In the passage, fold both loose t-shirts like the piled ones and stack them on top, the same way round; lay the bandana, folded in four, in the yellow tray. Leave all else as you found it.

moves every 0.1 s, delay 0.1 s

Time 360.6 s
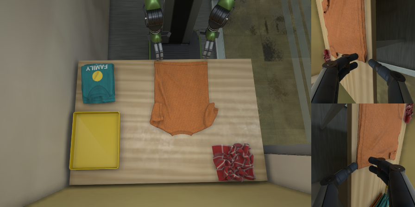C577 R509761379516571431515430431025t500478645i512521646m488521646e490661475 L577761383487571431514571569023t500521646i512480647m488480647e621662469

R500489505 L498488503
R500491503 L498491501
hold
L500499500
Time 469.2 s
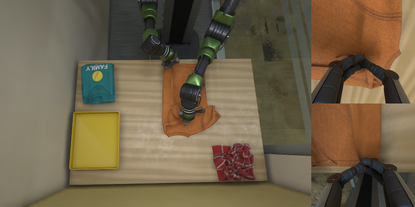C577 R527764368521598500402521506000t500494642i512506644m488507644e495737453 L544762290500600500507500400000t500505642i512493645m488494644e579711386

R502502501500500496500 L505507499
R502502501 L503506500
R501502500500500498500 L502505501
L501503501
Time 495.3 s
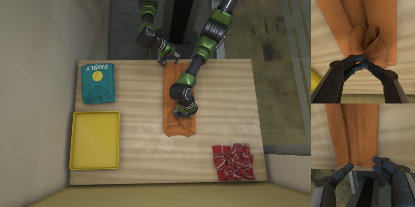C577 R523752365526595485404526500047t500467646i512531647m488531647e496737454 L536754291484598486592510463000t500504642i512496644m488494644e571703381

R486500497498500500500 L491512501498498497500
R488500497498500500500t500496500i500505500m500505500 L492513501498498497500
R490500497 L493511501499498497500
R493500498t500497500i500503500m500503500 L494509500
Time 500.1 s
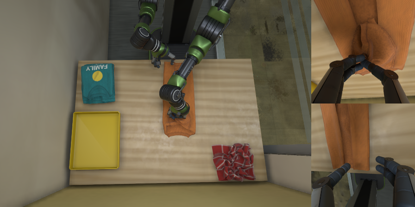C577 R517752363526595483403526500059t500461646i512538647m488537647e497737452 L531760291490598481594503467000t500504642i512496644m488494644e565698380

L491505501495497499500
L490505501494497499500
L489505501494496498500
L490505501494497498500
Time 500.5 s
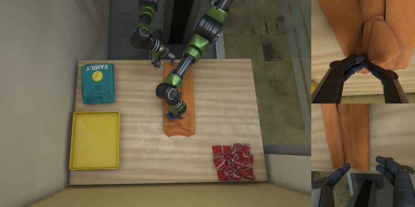C577 R517752363526595483403526500059t500461646i512538647m488537647e497737452 L527762291492596474595500470000t500504642i512496644m488494644e563697381

L492503500495497498500
L495502501496498499500
L497501501
hold
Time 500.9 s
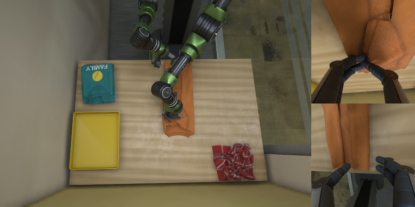C577 R517752363526595483403526500059t500461646i512538647m488537647e497737452 L525763291495595470596497473000t500504642i512496644m488494644e561696381

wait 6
Li500511495
Lt500491496i500507497m500508497
L500501501t500502501i500498501m500499501
Lt500509503i500492502m500493502
Lt500512503i500490502m500491502
Lt500512503i500490502m500490502
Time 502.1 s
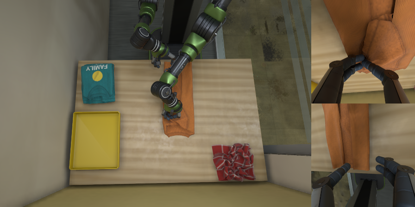C577 R517752363526595483403526500059t500461646i512538647m488537647e497737452 L525763291495595469596497473000t500507643i512493645m488493645e560695382

L499500501i500494501m500494501
Li500496500m500496500
Lt500502500i500497500
hold
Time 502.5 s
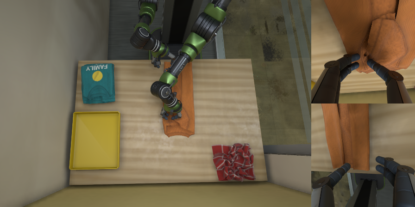C577 R517752363526595483403526500059t500461646i512538647m488537647e497737452 L524763291495595469596497473017t500518646i512484646m488484647e560695381

L500501500500500501500m500499500
hold
hold
hold
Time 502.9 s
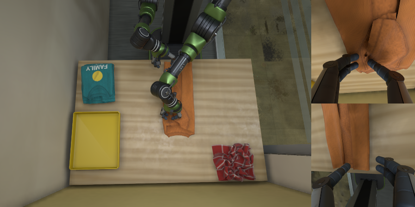C577 R517752363526595483403526500059t500461646i512538647m488537647e497737452 L524763291494595469596497473020t500519646i512482646m488482647e560695381

L501499501
R501498501 L501497501
R501493501e500493500 L501493501e500493500
R501486501e500485500 L500487501e499484500
R500480501e500478501 L500480501e499477499
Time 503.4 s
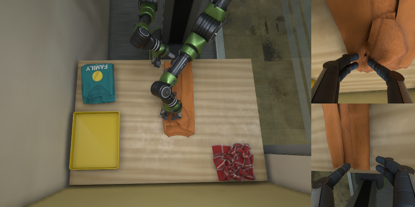C577 R518751363526595483403526500059t500461646i512538647m488537647e497737452 L524762291494595469596497473020t500519646i512482646m488482647e560695382

R500475501e500476499 L500474502e500476500
R500470501e500475497 L501469501e501477501
R501471501e500475498 L501471501e500476501
R501473501e500475498 L501473501e500475500
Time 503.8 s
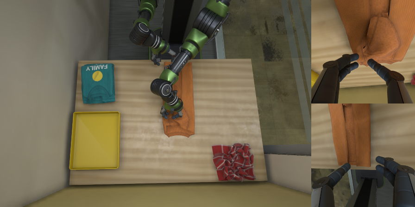C577 R517742363526595483403526500059t500461646i512538647m488537647e497728451 L524753291494595469596497473020t500519646i512482646m488482647e560687382

R501475501e500475499 L501474501e500474500
R500475501e500475499 L500474501e500474500
R501476501e500475500 L500476501e499474500
R501476501e500475500 L501476501e499474500
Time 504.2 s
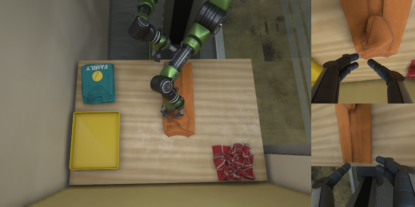C577 R517731363526595483403526500059t500461646i512538647m488537647e497717451 L524742291494595469596497473020t500519646i512482646m488482647e560676382

R501475501e500475500 L501475501e500474500
R500475501e500474500 L501474501e500474500
R500475501e500474500 L501475501e500473499
R501475501e500474500 L500475501e499472499
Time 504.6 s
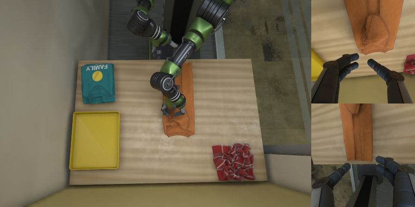C577 R518723363526595483403526500059t500461646i512538647m488537647e497710451 L524734291494595469596497473020t500519646i512482646m488482647e560669382

R501475501e500474500 L500475501e499473499
R501475501e500474499 L500474501e500474500
R500475501e500475500 L501475501e500474500
R500475501e500475499 L501475501e500474500
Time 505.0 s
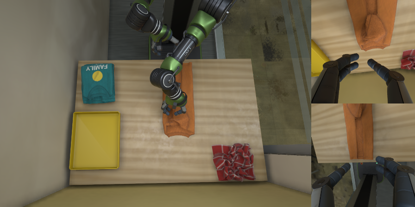C577 R518713363526595483403526500059t500461646i512538647m488537647e497700451 L524725291494595469596497473020t500519646i512482646m488482647e560659382

R501475501e500475499 L501475501e500474499
R501477501e500475500 L501477501e499473499
R501482501e500475503 L501481501e499472498
R501489501e500482502 L501488501e499479498
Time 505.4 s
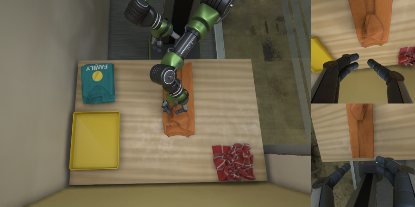C577 R518704363526595483403526500059t500461646i512538647m488537647e497691451 L524716291494595469596497473020t500519646i512482646m488482647e560650382

hold
hold
hold
R499500501 L506500504500499501500
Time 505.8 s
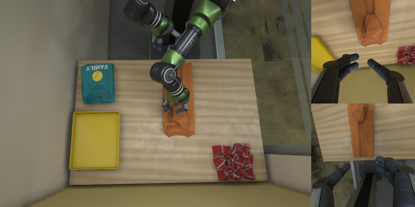C577 R518702363526595483403526500059t500461646i512538647m488537647e497687452 L524713291494595469596497473020t500519646i512482646m488482647e560645381

R498502501t500499500i500501500m500502500 L514500508500497502500t500501500i500499500m500499500
R497504501 L525501515500495503500
R497505500t500498500i500502500m500503500 L533500520500492504500t500502500i500498500m500498500
R497507499i500502500m500502500 L540501526500490505500m500498500
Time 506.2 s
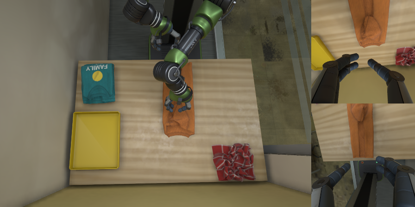C577 R517702363526595483403526500060t500461646i512538646m488538647e497687452 L528713293493595469597499476021t500520646i512481646m488482647e564652385

R497509499t500497500i500503500m500502500 L544502529500488506500t500503500i500497500m500497500
R497511499500500501500m500502500 L545503531500487507500t500502500i500498500
R497512498t500497500i500503500m500503500 L543503532499487508500t500503500i500497500m500497500
R498513497 L540504533499486508500
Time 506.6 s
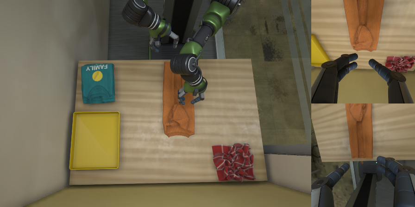C577 R515706362525595483403526500066t500458646i512541646m488541647e497686452 L545714304490594468599508492027t500522646i512479647m488479647e579670399

R499514497500500501500t500497500i500503500m500503500 L538504534500486508500t500503500i500497500m500497500
R500515497i500503500 L536505535500485508500i500498500
R501516496500500502500t500496500i500504500m500504500 L535506536500484509500t500503500i500497500m500497500
R503517495501500502500 L534507537499483510500
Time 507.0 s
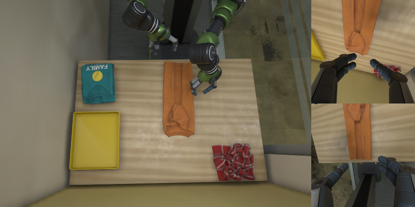C577 R515711361524596483403525500071t500455646i512544647m488544647e497687452 L558715316486593465598518510032t500526646i512476647m488476647e589679411

R505518493502500502500t500496500i500504500m500504500 L533507538499482511500t500503500i500497500m500497500
R506519492502500502500t500497500m500503500 L532509539498482511500
R506520491502500503500t500496500i500505500m500504500 L530510540498481512500t500503500i500497500m500497500
R507521491502500503500t500496500m500504500 L527511540498481512500
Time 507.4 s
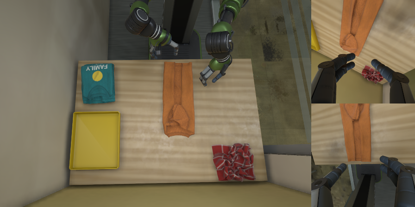C577 R516716359522596485403523500079t500451646i512547647m488547647e496687450 L569717328483590460591530528038t500528646i512473647m488473647e596683422

R508522491503500503500t500496500i500504500m500505500 L524511540498481513500t500503500i500497500m500497500
R509523491503500503500t500497500i500503500 L519511540498482513500
R509523490502500503500t500496500i500505500m500504500 L514512540498483513500t500503500i500497500m500497500
R511523490502500503500 L509513539498483513500
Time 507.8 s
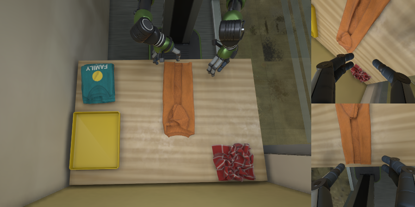C577 R519725355518598489402518501088t500447646i512552647m488553647e496687446 L578721344478585452574546548044t500532646i512470647m488470647e605687443

R512523490502500503500t500495500i500505500m500504500 L506514538498483513500t500503500i500497500m500497500
R515523490502500503500i500503500 L505514537497483513500
R517524489502500504500t500496500i500504500m500505500 L504515536497484514500t500502500i500497500m500497500
R519525489502500504500 L504517536497484514500
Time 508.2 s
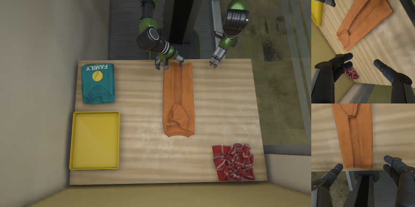C577 R524733351514599492401514501098t500442646i512557647m488556647e496687441 L580726357476579444554559560050t500534646i512467647m488467647e611685461

R519527488502500504500t500497500i500503500m500504500 L503518537497484515500t500502500
R519529489503500504500 L503520538497485515500t500501500
R517531489503500504500t500497500i500503500m500502500 L502522539497486515500
R516534490502500504500 L500525539497488514500
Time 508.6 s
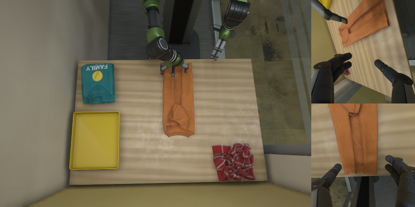C577 R531743347509600496400509502104t500439646i512560647m488561647e497686434 L581732370474573436530569566053t500536646i512466647m488466647e616680478

R514538491502500505500m500502500 L497528539497489514500
R512538491502500505500 L495529538497490513500
R510537492502500504500 L495528534497492512500
R508531495501500503500 L495524527497494509500
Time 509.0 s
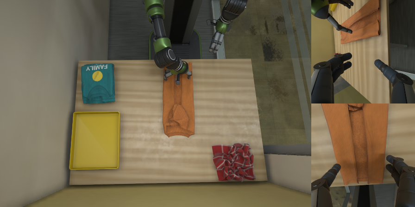C577 R535756343503600499400503502108t500437646i512562647m488562647e499685426 L580742383472565430508575566053t500536646i512466647m488466647e623673491

R506524497500500502500 L496519520498496507500
R503514498500500502500 L497511512
hold
L499502502
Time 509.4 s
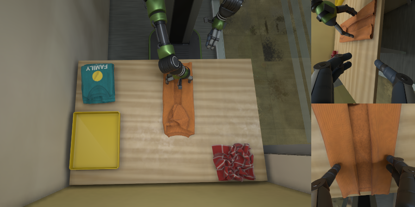C577 R537764342500600500400500502108t500437646i512562647m488563647e501684423 L579747390471561427499576564053t500536646i512466647m488466647e627671494

L500501501500500500500
hold
L500501500
hold
L499501499
R499501500 L499501499
hold
